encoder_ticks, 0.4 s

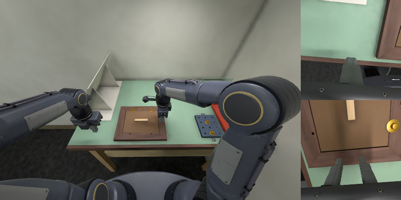R joints -41 31 -19 99 -10 60 -61, 427 -62 928, 0 0 -100, 100 0 0, 32. L joints 14 -2 12 118 -22 65 8, 332 277 958, 0 0 -100, 1 -100 0, 0. Torso joints 445. Base. Head 0 46. Camera 53 1 1460, 70 0 -72, 0 -100 0
1579,2397,1829,3179,1934,2730,1356,32,2203,2029,2185,3388,1797,2786,2144,0,445,0,0,2048,2047,2570

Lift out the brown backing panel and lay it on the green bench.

1498,2513,1856,3060,1979,2762,1448,32,2203,2029,2185,3387,1798,2788,2144,0,444,0,0,2048,2049,2570
